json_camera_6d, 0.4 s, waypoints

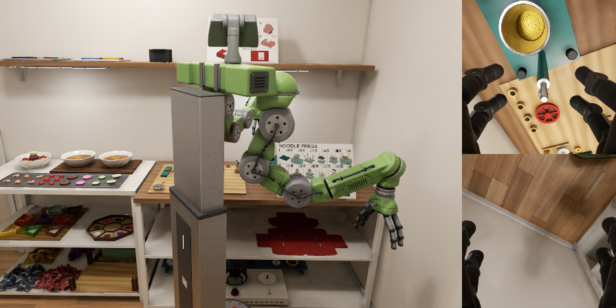R 512 278 1121, -2 95 30, -51 -27 82, 126, tips 18 -74 147, 18 74 147, -18 74 147, -18 -74 147. L 172 -121 1927, -1 95 31, -39 28 -88, 74, tips 18 45 146, 18 -45 147, -18 -45 146, -18 44 147. Base. Camera 1522, 1 -95 -30
{"right": {"position": [0.512, 0.278, 1.121], "rotation": [-0.859, 0.141, -0.493, -0.512, -0.267, 0.816], "gripper": 0.126, "thumb": [0.018, -0.074, 0.147], "index": [0.018, 0.074, 0.147], "middle": [-0.018, 0.074, 0.147], "ring": [-0.018, -0.074, 0.147]}, "left": {"position": [0.172, -0.121, 1.927], "rotation": [0.923, 0.125, -0.365, -0.386, 0.281, -0.879], "gripper": 0.074, "thumb": [0.018, 0.045, 0.146], "index": [0.018, -0.045, 0.147], "middle": [-0.018, -0.045, 0.146], "ring": [-0.018, 0.044, 0.147]}, "base": [0.000, 0.000, 0.000]}

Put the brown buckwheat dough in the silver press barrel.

{"right": {"position": [0.512, 0.277, 1.121], "rotation": [-0.859, 0.140, -0.493, -0.512, -0.266, 0.817], "gripper": 0.126, "thumb": [0.018, -0.074, 0.147], "index": [0.018, 0.074, 0.147], "middle": [-0.018, 0.074, 0.147], "ring": [-0.018, -0.074, 0.147]}, "left": {"position": [0.028, -0.048, 1.887], "rotation": [0.919, 0.133, -0.371, -0.394, 0.276, -0.877], "gripper": 0.073, "thumb": [0.018, 0.045, 0.146], "index": [0.018, -0.045, 0.147], "middle": [-0.018, -0.045, 0.146], "ring": [-0.018, 0.044, 0.147]}, "base": [0.000, 0.000, 0.000]}
